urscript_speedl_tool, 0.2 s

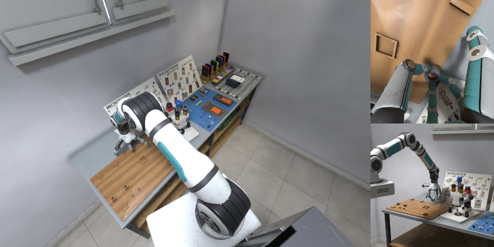R -347 855 556, 0 100 0, -34 0 94, 29, tips 0 -21 145, 99 -32 139, 13 19 146, -13 19 146, -99 -32 140. Base. Camera 904, 0 75 66, 100 0 0

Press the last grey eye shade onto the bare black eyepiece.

speedl(in_tool([-0.071, -0.003, -0.180, 0.00, -0.01, -0.44]), a=5)
rq_move(232)
set_thumb([0.000, 0.000, 0.000])
set_index([-0.019, 0.006, 0.011])
set_middle([0.000, 0.000, 0.000])
set_ring([0.000, 0.000, 0.000])
set_little([0.024, 0.006, 0.012])
set_base([0.000, 0.000, 0.00])
